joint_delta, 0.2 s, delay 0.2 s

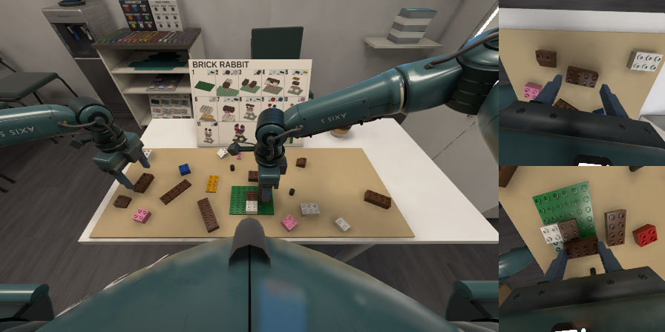R joints 103 19 -118 106 -84 65 -7, 397 -45 787, 0 0 -100, 100 -1 0, 57. L joints 99 64 -114 103 -89 74 -64, 441 338 790, 0 0 -100, 98 -20 0, 72. Torso joints 290. Base. Head 0 49. Camera 107 0 1215, 66 0 -75, 0 -100 0

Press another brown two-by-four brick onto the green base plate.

R498498500497500500498490 L494499498498495494498500 B500500500 E500500
